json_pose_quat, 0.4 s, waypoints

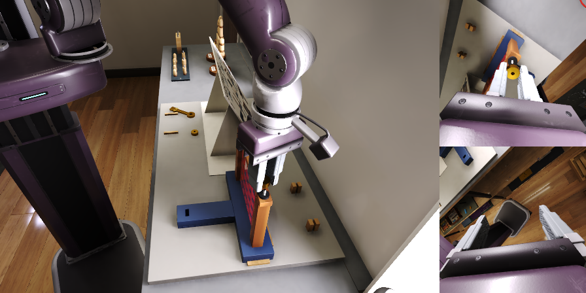R 320 -145 319, 16 41 -90, 67 -72 -21, 94. L 503 381 248, -1 0 -100, -3 -100 0, 24. Base. Camera 749 143 602, -66 39 -64, 51 86 1
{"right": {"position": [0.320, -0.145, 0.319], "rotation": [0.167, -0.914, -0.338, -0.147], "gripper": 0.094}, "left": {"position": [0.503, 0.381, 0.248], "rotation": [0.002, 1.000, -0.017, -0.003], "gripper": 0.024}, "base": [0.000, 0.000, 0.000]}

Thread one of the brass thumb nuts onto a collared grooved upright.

{"right": {"rotation": [0.167, -0.914, -0.338, -0.148]}, "left": {"position": [0.509, 0.382, 0.243], "rotation": [0.002, 1.000, -0.017, -0.002], "gripper": 0.013}}
